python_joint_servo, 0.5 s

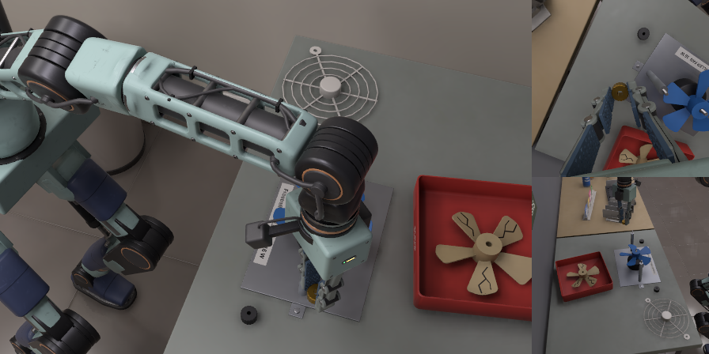R joints 12 49 23 41 -17 92 -56, 667 -46 159, 0 0 -100, -86 52 0, 24. Torso joints 257. Base. Camera 822 -453 1018, -29 50 -82, 86 51 0
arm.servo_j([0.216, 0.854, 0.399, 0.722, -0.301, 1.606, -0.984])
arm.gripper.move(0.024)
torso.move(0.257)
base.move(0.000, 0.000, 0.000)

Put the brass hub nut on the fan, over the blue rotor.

arm.servo_j([0.164, 0.681, 0.526, 1.010, -0.324, 1.522, -1.350])
arm.gripper.move(0.015)
